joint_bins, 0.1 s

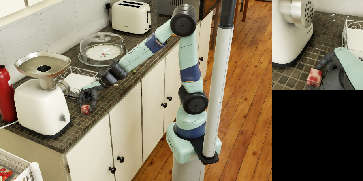R joints -80 10 -17 123 90 17 -52, 159 479 30, -41 40 -82, 70 72 0, 26, tips 15 19 124, 15 75 125, 6 44 74, -10 40 66, -21 39 60. Camera -1044 551 894, 81 -21 -55, -27 -96 -3

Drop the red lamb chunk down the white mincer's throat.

128 128 128 128 130 128 126 53 128 129 128 128 127 128 128 128 128 128 128 128 128 128 128
